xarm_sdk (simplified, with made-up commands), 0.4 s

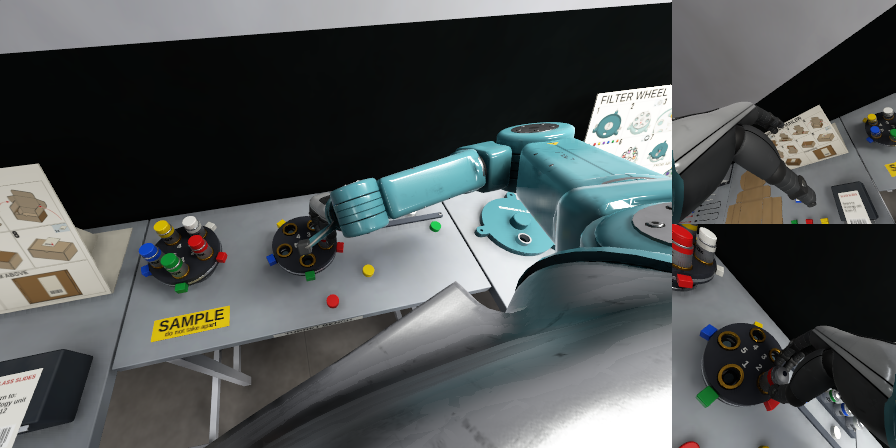R 391 -183 118, 0 1 -100, 99 -15 0, 27, tips 12 25 124, 25 66 125, 7 68 126. L 446 351 528, 0 0 -100, -100 0 0, 96, tips 15 12 123, 21 -106 124, 4 -106 125. Base. Head -31 54. Camera 105 -37 589, 50 -31 -81, -52 -85 0
right.set_servo_cartesian([391.2, -183.0, 118.2, 179.8, -0.7, 81.2])
right.set_gripper_position(240)
right.move_thumb(12.5, 24.9, 124.1)
right.move_index(24.6, 66.3, 125.4)
right.move_middle(6.5, 67.9, 125.8)
left.set_servo_cartesian([446.3, 351.5, 528.3, 179.9, -0.1, -90.0])
left.set_gripper_position(850)
left.move_thumb(15.1, 12.0, 123.1)
left.move_index(21.2, -105.7, 124.2)
left.move_middle(4.1, -106.2, 125.3)
base.move(0.0, 0.0, 0.0)
head.move(-31.3, 53.8)

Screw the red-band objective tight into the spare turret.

right.set_servo_cartesian([389.4, -183.8, 120.7, 180.4, 0.0, 122.3])
right.set_gripper_position(322)
right.move_thumb(13.9, 20.1, 124.1)
right.move_index(24.5, 72.7, 125.4)
right.move_middle(6.5, 73.0, 125.3)
left.set_servo_cartesian([445.8, 350.9, 528.5, 179.9, -0.1, -90.0])
base.move(-0.1, -0.1, 0.0)
head.move(-31.1, 53.8)
